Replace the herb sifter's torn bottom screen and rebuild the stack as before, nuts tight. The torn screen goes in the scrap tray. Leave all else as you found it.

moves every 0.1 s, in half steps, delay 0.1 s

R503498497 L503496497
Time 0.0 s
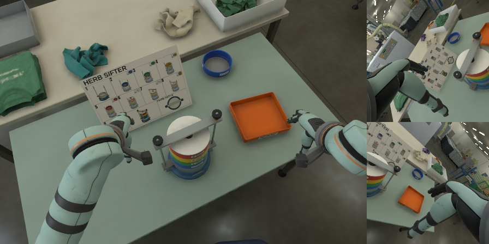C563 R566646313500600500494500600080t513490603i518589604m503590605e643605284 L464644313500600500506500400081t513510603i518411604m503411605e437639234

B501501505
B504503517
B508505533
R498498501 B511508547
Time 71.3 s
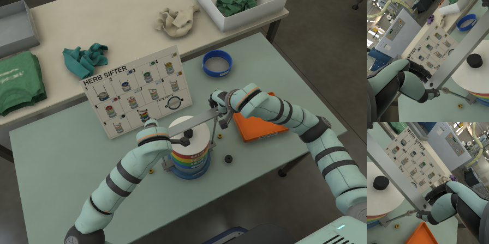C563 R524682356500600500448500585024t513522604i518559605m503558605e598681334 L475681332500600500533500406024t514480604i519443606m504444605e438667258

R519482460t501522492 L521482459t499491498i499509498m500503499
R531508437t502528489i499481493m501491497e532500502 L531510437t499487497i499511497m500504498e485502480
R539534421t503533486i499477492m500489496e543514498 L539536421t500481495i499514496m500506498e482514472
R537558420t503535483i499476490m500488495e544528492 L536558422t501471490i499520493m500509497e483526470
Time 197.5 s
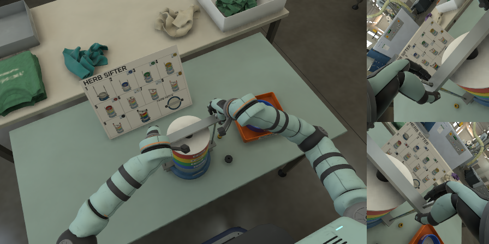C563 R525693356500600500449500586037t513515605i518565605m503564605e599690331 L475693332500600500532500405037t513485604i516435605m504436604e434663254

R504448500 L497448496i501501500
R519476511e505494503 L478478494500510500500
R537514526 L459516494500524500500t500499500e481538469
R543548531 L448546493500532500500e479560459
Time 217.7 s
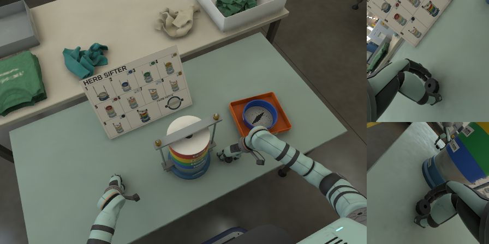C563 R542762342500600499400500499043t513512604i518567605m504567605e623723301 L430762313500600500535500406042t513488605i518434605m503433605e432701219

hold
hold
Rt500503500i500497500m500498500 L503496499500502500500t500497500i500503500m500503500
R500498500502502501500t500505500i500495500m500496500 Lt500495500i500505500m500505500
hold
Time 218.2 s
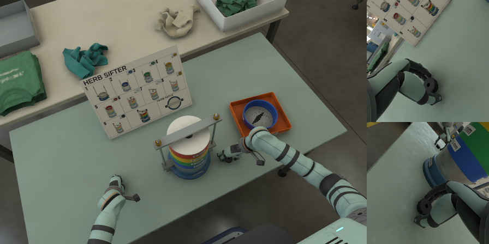C563 R542762342500600500400500499042t513512604i518566605m504567605e623723301 L430763313500600500534500406042t513488605i518434605m503433605e432701219

Rt500504500i500495500m500496500 Lt500495500i500505500m500505500
Rt500504500i500496500m500496500 Lt500495500i500504500m500505500
Ri500496500m500496500 Lt500499500i499500500m501500500
Rt500499500i500501500m500496500 Lt500493498i499504499m500501499
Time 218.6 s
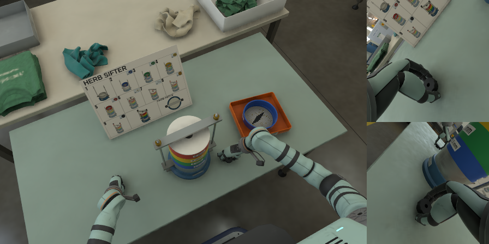C563 R542762342500600500400500500032t513517604i518561605m504562605e623723301 L430762313500600500534500406031t513483605i518440605m503439605e432701219

R501494498t500505499i500496499m499500500 L501494498t501486496i499508498m500503498
R501484498500498500500t501513497i500492498m500498499 L503482499500498500500t501481495i500512497m500506498
R501470498500496500500t501516497i499490498m500498499 L504464500500494500500t501483496
R501444498500490500500t501511498i499492498m500498499e502482525 L514438504500490500500i500513497m500507499
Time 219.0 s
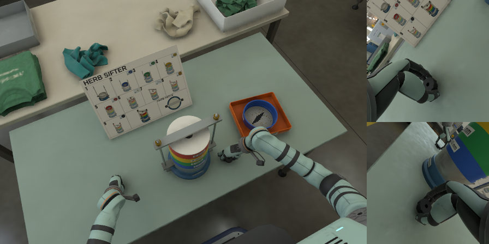C563 R542760342500600500400500499028t513519604i518560605m503559605e624722302 L430760313500600500535500406027t513480604i518440605m503439604e432700219

R501420498500486500500t501512498i499490498m500497500e501472536 L525416512500486500500
R500406500498484499500t501513497i500488497m500496499e500460547 L533404515500486500500i499512497
R498400499498482499500t502515496i500487497e497452554 L536400517500488500500t501483495
R496398500500480500500t502517496i500486497m500496499 L540398519500490500500
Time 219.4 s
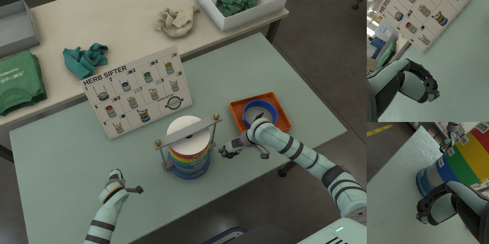C563 R542743342500600500401500489027t513519604i518560605m503559605e625714311 L436742316500600500544500410027t513480604i518441605m503440605e429694223

R493398501500480500500t502518496m500495499 L541398517500490500500
R491398500497482501500 L541398517498490499500
R488398501497482501500t502518495i499486496 L542398519498492499500
R486398502498480499500e471438548 L544400520500492500500
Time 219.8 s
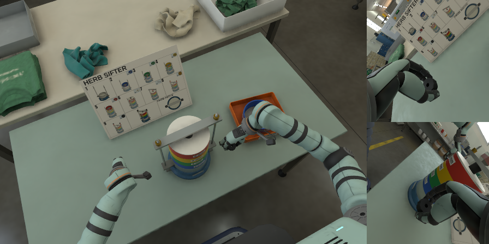C563 R540721342500600500403500474027t513519604i519560605m503558605e623701323 L444720320500600500551500414027t513480604i518441605m503440605e429686232

R484398501500480500500e465436543 L544400518500490500500
R480400504500482500500e464432540 L546402519500490500500
R477400507500482500500t502512497i499490498m501497499e458428538 L551404519500492500500
R474404512500482500500t502513497i499489497e452428533 L555408519
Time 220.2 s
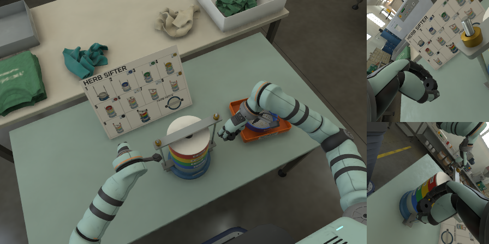C563 R536702343500600500408500462027t513519604i518559605m503558605e617690330 L453702324500600500556500417027t513480604i518441605m503440605e430678242

R473406520500482500500t502515496i499488497e445426527 L559410521
R468418536500482500500t502518495i499487496m500496498 L569420523
R462436548499482502500t502519495i499486496 L576436522
R470474541500486500500 L564472519
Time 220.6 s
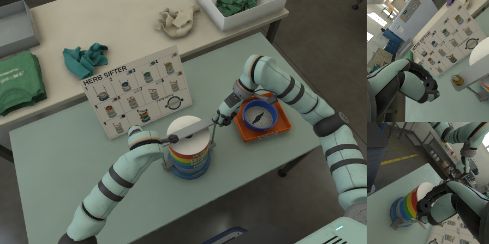C563 R529681350501600500415500448027t513519604i518559605m504558604e601670337 L468681330500600500558500418027t513480604i518441605m503440605e437661258

R481508526502490501500m500496499 L543504511500500500500
R492514512 L523508502
Lt500486497i500509498m501505498
Rt502516496i499488497m500497499 Lt500489498i500507499m501504499
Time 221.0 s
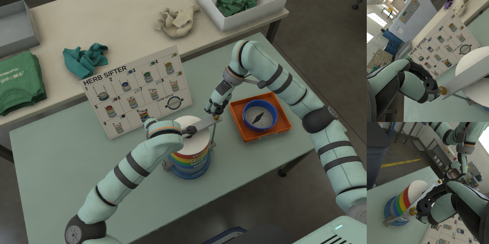C563 R525681356500600499418500442027t513519604i518559605m503558604e597669337 L476681333500600500558500418027t513480604i518441605m503440605e440660262

Rt502513497i499490498m500498500
L501498498
hold
R498500499 L503500499e505512504
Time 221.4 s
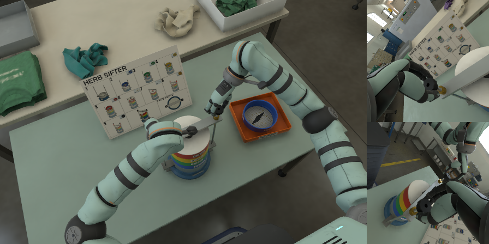C563 R525681356500600500418500442027t513519604i518560605m503558605e597669337 L476681333500600500558500418028t512481604i518441605m504440605e440660262

R496504498 L503504499e505516504
R497508496 L501508498
R499510497 L502510496
R501510498 L502510496
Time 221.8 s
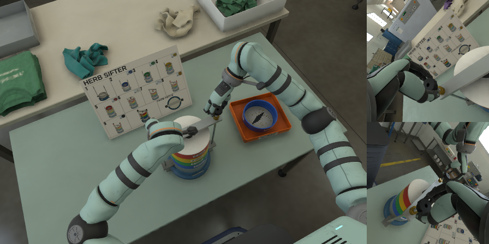C563 R524682356500600500418500442027t513519604i518560606m503558605e596670336 L476683333500600500558500418028t512481604i518441605m504440605e440662262

R502508496 L501508498
R502506496 L501504498
hold
hold
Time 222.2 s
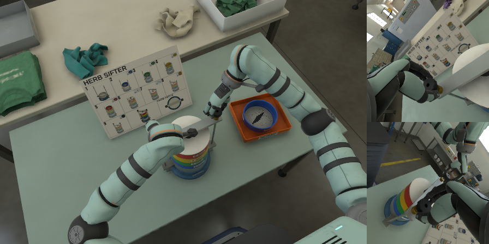C563 R524685356500600500418500442027t514519604i518560606m503558605e597672336 L476685333500600500558500418028t512481604i518441605m504440605e440664262

L501498498
hold
Rt500513497 Lt502488497i499507498
hold
L500498496
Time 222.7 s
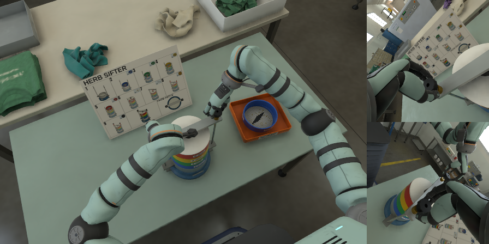C563 R524685356500600500418500442027t513519604i518560606m503558605e597672336 L476685333500600500558500418028t512481604i518441605m504440605e440664262

hold
R500496496
hold
hold
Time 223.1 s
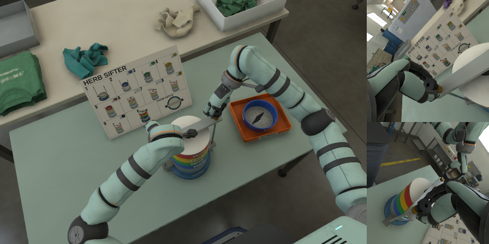C563 R524685356500600500418500442027t513519604i518560606m503559605e597672336 L476685333500600500558500418028t513481604i518441605m504440605e440664262

R502506496t502515497i499488497m501496499 L500504496t501486496i500509497m500505498
R504512497500506500500t502518495i499486496m501495498 L498510495500506500500t501483496i500511497m500506498
R504506497500530500500 L497506496500532500500
R502500496502558501500 L499500497500558500500t501481495i499512497m500506498
